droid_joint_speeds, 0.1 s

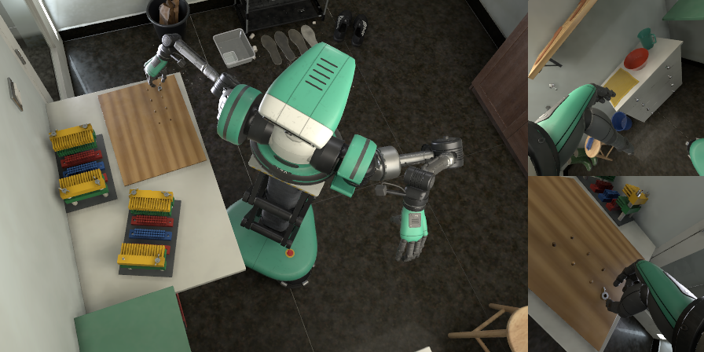R joints -41 20 105 60 73 -84 -80, -177 -694 58, 0 0 -100, 88 -47 0, 17, tips 15 24 125, 15 70 125, 6 43 74, -10 40 66, -21 39 59. L joints 93 129 -34 140 109 -98 44, 197 401 482, 1 0 -100, -87 -50 -1, 96, tips 15 12 123, 21 -106 124, 4 -106 125, -13 -107 122, -28 -104 102. Torso joints 334. Base. Camera 758 139 1766, -40 -12 -91, -43 90 7

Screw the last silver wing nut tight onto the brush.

[0.14, -0.19, 0.00, 0.18, -0.13, 0.26, 0.32, 0.82, 0.000, 0.000, 0.000, 0.000, 0.000, 0.000, 0.000, 0.000, 0.000, 0.000, 0.000, 0.000, 0.000, 0.000, 0.000, 0.01, 0.01, -0.02, 0.00, 0.00, 0.01, -0.01, 0.00, 0.000, 0.000, 0.000, 0.000, 0.000, 0.000, 0.000, 0.000, 0.000, 0.000, 0.000, 0.000, 0.000, 0.000, 0.000, 0.000, 0.000, 0.000, 0.00]
